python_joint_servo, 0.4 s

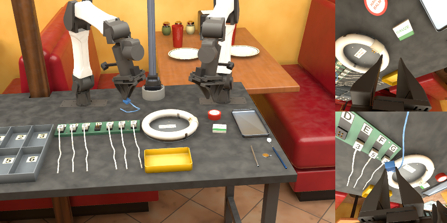R joints 44 4 98 66 84 -10, 266 -84 126, 7 21 -97, -82 57 6, 19. L joints 17 -9 110 67 83 -33, 295 232 126, 15 -17 -97, 77 63 1, 34. Camera 1596 113 730, -89 -3 -45, -2 100 -3
right.servo_j([0.776, 0.075, 1.714, 1.150, 1.469, -0.173])
right.gripper.move(0.019)
left.servo_j([0.294, -0.151, 1.928, 1.167, 1.450, -0.580])
left.gripper.move(0.034)

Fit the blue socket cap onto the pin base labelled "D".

right.servo_j([0.643, 0.076, 1.719, 1.141, 1.497, -0.028])
right.gripper.move(0.009)
